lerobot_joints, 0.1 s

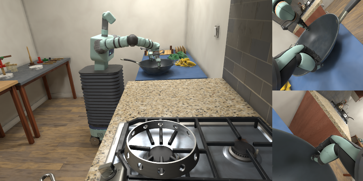R joints 105 40 -99 79 -140 119 -81, 589 -176 90, 0 1 -100, 19 -98 -1, 0, tips 13 27 104, 18 40 105, 6 40 103. L joints 62 65 -50 112 105 -65 6, 492 144 89, 0 -2 -100, -40 92 -2, 2, tips 14 -35 103, 16 -49 104, 3 -50 105. Torso joints 197. Base. Camera 641 -1785 547, -16 91 -38, 99 14 -7
{"right_j1.pos": 104.7, "right_j2.pos": 39.6, "right_j3.pos": -99.1, "right_j4.pos": 79.0, "right_j5.pos": -140.0, "right_j6.pos": 118.5, "right_j7.pos": -80.6, "right_grip.pos": 0, "right_thumb_x.pos": 13.1, "right_thumb_y.pos": 26.9, "right_thumb_z.pos": 103.9, "right_index_x.pos": 18.0, "right_index_y.pos": 39.7, "right_index_z.pos": 104.6, "right_middle_x.pos": 5.9, "right_middle_y.pos": 39.9, "right_middle_z.pos": 102.9, "left_j1.pos": 61.8, "left_j2.pos": 65.3, "left_j3.pos": -50.0, "left_j4.pos": 111.7, "left_j5.pos": 104.8, "left_j6.pos": -65.3, "left_j7.pos": 5.7, "left_grip.pos": 3, "left_thumb_x.pos": 13.8, "left_thumb_y.pos": -34.6, "left_thumb_z.pos": 103.2, "left_index_x.pos": 16.5, "left_index_y.pos": -48.6, "left_index_z.pos": 104.4, "left_middle_x.pos": 3.4, "left_middle_y.pos": -50.5, "left_middle_z.pos": 104.6, "t1.pos": 196.8, "forward.pos": 0.0, "left.pos": 0.0, "turn_left.pos": 0.0}

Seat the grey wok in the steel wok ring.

{"right_j1.pos": 109.2, "right_j2.pos": 41.0, "right_j3.pos": -100.1, "right_j4.pos": 80.5, "right_j5.pos": -138.6, "right_j6.pos": 121.1, "right_j7.pos": -83.0, "right_grip.pos": 0, "right_thumb_x.pos": 17.2, "right_thumb_y.pos": 59.8, "right_thumb_z.pos": 87.1, "right_index_x.pos": 13.6, "right_index_y.pos": 15.8, "right_index_z.pos": 90.1, "right_middle_x.pos": 3.9, "right_middle_y.pos": 32.9, "right_middle_z.pos": 97.9, "left_j1.pos": 66.5, "left_j2.pos": 67.3, "left_j3.pos": -49.6, "left_j4.pos": 112.9, "left_j5.pos": 109.6, "left_j6.pos": -69.2, "left_j7.pos": 9.1, "left_grip.pos": 0, "left_thumb_x.pos": 17.4, "left_thumb_y.pos": -63.3, "left_thumb_z.pos": 86.2, "left_index_x.pos": 16.8, "left_index_y.pos": -28.6, "left_index_z.pos": 94.3, "left_middle_x.pos": 4.2, "left_middle_y.pos": -38.6, "left_middle_z.pos": 99.3, "t1.pos": 197.6, "forward.pos": 0.0, "left.pos": 0.1, "turn_left.pos": 0.0}
